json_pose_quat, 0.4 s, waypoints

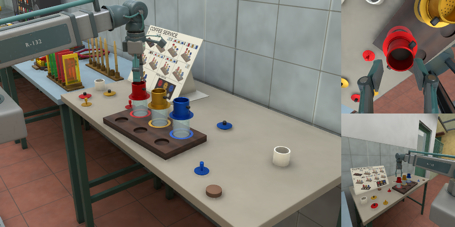R 587 -17 172, 0 0 -100, -67 -74 0, 50. Base. Camera -68 -1116 585, 54 74 -41, 81 -59 -2
{"arm": {"position": [0.587, -0.017, 0.172], "rotation": [0.000, 0.934, -0.358, 0.001], "gripper": 0.050}, "base": [0.000, 0.000, 0.000]}

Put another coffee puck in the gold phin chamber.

{"arm": {"position": [0.638, 0.058, 0.170], "rotation": [0.002, 0.950, -0.313, 0.000], "gripper": 0.058}}
